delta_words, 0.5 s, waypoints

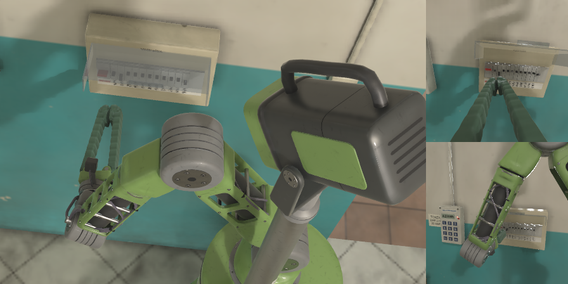R -94 1394 884, 7 17 98, 97 -23 -3, 0. Camera 2724, 9 86 51, 99 -11 0

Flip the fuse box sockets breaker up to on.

R right 2 down 49 away 82 tipaway 0
